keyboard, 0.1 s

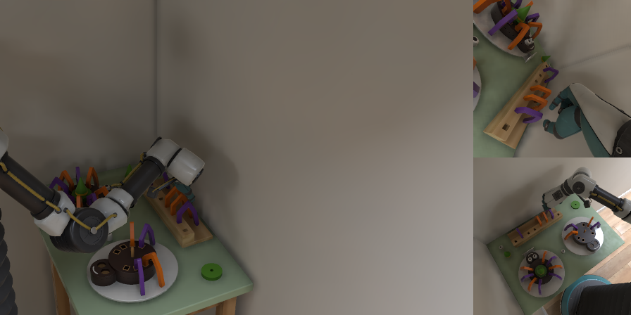R -64 1025 1398, 33 91 26, -52 -6 85, 12, tips 15 28 124, 15 66 125, 6 43 74, -10 40 66, -21 39 59. Base. Camera 1156, 4 54 84, 100 -7 0

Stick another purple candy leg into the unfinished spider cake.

> x1
